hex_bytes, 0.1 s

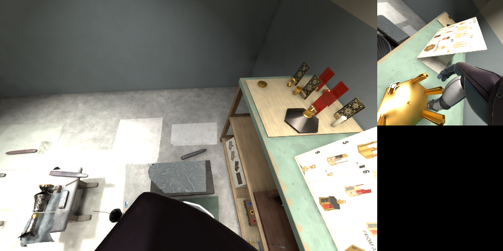R 567 452 -307, 4 99 -14, 11 14 98, 55, tips 13 5 105, 20 72 105, 5 74 105, -8 34 56, -18 33 50. Base. Head 35 56. Camera 624, 0 83 56, 100 0 0

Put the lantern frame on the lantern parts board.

84983881D7C07ED6C195C7FF8238038007DA8018007D0804800800800800800800800800800800800
